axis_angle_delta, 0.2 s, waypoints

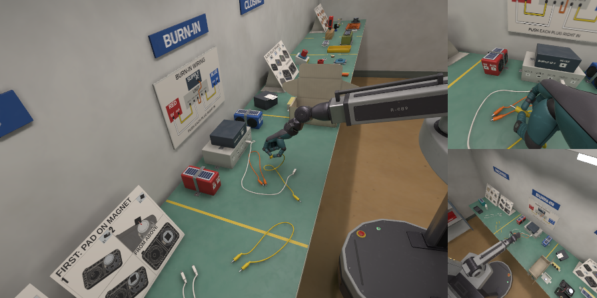R 661 -33 97, 10 50 -86, 92 -38 -11, 0, tips 18 38 104, 19 56 104, 7 32 70, -8 28 64, -17 31 56. Base. Camera 553 820 785, 29 -76 -58, -96 -25 -15

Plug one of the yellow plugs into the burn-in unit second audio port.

position: 1.2 -4.2 -0.2; rotation: 0.07 0.12 -0.99 15.7; thumb: 0.3 2.3 -2.0; index: 0.5 -1.9 -1.5; middle: 0.0 0.0 -0.1; ring: 0.0 0.0 -0.1; little: 0.1 0.0 0.1
base: 0.0 0.0 0.0
